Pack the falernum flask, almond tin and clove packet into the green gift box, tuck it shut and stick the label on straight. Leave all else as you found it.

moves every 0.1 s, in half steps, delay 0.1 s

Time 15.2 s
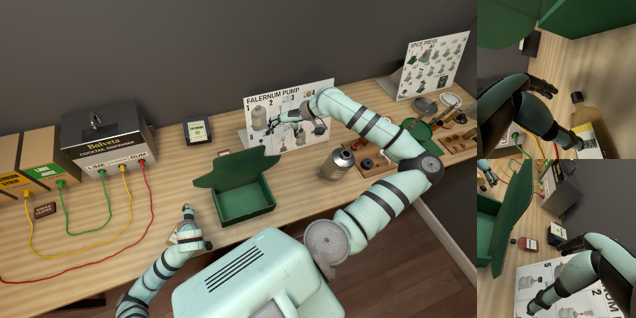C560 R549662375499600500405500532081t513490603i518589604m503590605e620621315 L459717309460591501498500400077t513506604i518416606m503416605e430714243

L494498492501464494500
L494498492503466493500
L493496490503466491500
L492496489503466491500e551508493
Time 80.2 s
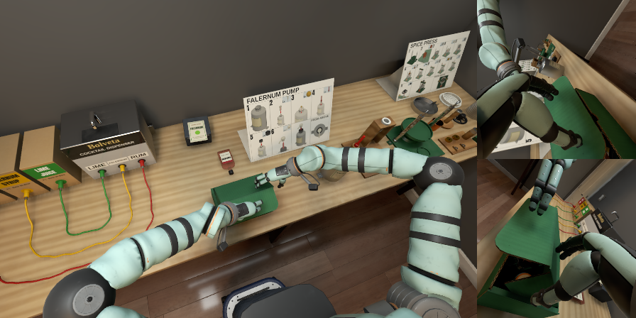C560 R537688334488599497401488495071t513498604i518584605m503581605e622614308 L517683309504595530406514468070t513502604i518419605m503419605e449602249

R496490498505498479500i500497501 L539506493503510522500
R496492498504498485500i500496501 L524504493503506518500
R498494497503498491500i501495501 L511502495
hold
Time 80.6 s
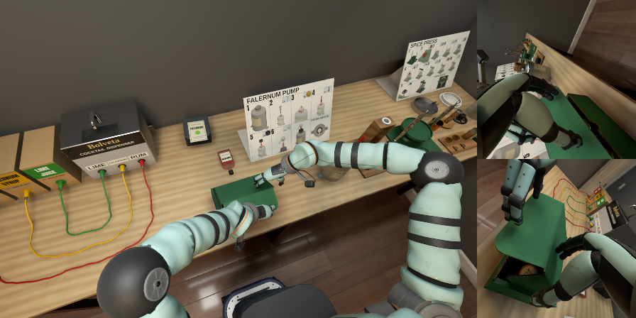C560 R537686334504600500400504492071t513498604i517583605m503581605e612605305 L525685308488594532403496476070t513502604i518419605m503419605e471590254

Ri501496501
Ri501495501
L502502499
R502498496500500500500 L501516504500502500500
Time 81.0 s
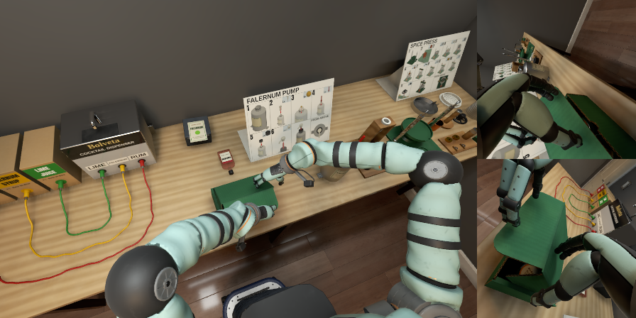C560 R537686334505600501400505492070t513498604i518582605m503581605e612605305 L525685308488594532403496476070t513502604i518419605m503419605e472590254

L499530508500504500500
R502498496 L496534512
Ri500497500 L493534515
R502498496500502500500 L492532520
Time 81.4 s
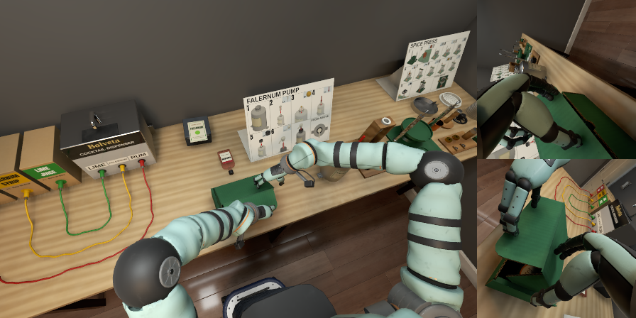C560 R537686334505600501400505492069t513498604i518580606m503581605e612605305 L525691310489594532403496478070t513502604i518419605m504420605e471595258

Ri500499499 L493528525
Ri500501500 L489522527
R501500494i500502500 L490518524
R502506489i500503500 L494512512
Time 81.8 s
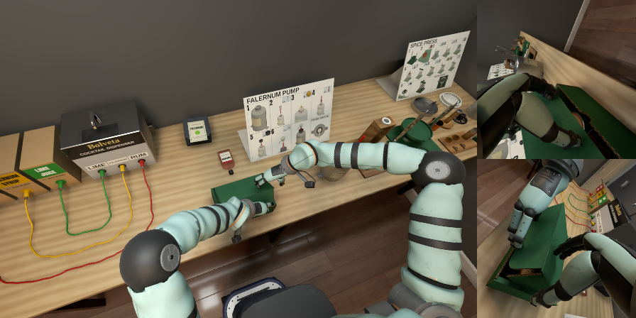C560 R537686334505600500400505493068t513498604i518578605m503581605e613605305 L523698316489594532403496478070t513502604i518419605m504419605e467604263

R504512485 L499508498
R506514484 L503506493t499500501
R505516482i501502500 L503506493
R503518483 L503506493
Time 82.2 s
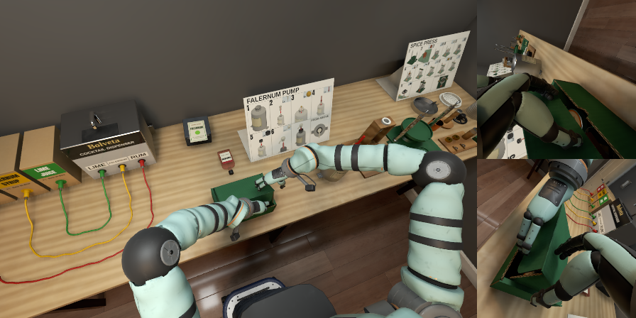C560 R538689331505600501400505493069t513498604i517580605m503581605e613605305 L523701317489594532403496478070t514502605i518419605m504419605e470605264

R501520484 L501506487t498500500m499501499
R502520486i502501500 L502500472
R502522486 L499490457t497500499e516474489
R504526485 L483482451t498500499m499500500e490472478
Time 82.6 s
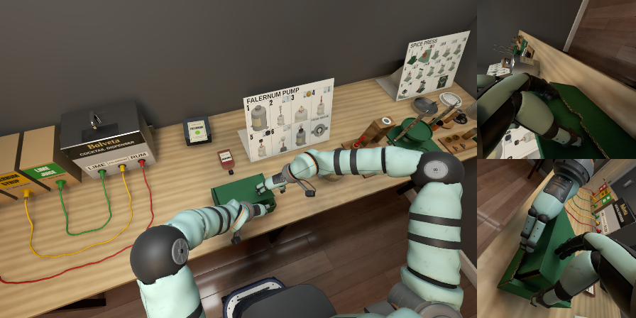C560 R539693329505600500400505493070t513498604i517581605m503581605e613606306 L523702314489594532403496478070t513502605i518419605m504420605e473602264

R504528485i502500500 L464478452t500500499e467476470
R501528487 L449476458t501500500m500499501e446484465
R499530488 L443476464e434492461
R501526492i501499500 L449478469
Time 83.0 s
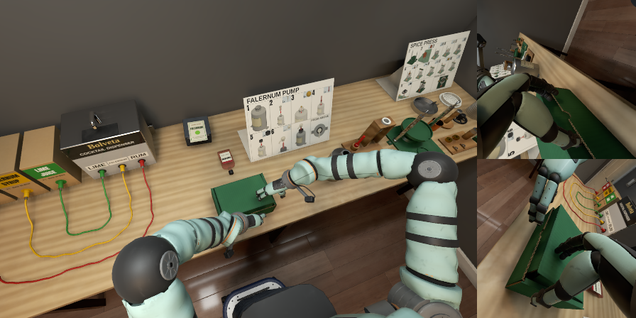C560 R540700327505600500400505493070t513498604i518582605m503581605e612610308 L515697304489594533403497477070t512502604i518419605m503419605e464595255

R503522493 L457482474
R501516494i500499500 L467486481
R500510497i499500500 L478490486
Ri499500500 L490492492
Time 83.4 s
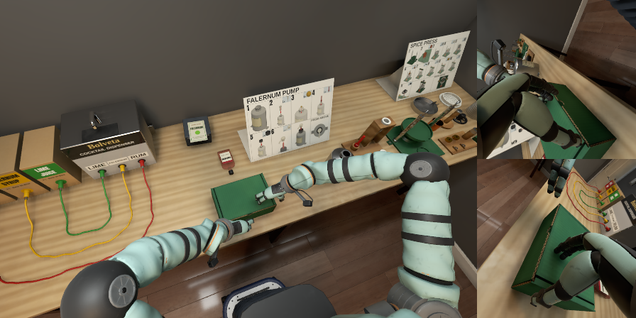C560 R540705326505600500400505493070t513498604i519581605m503581605e612612309 L506694299489594533403497477070t512502604i518419605m503419606e456595249

hold
hold
hold
R500500497
hold
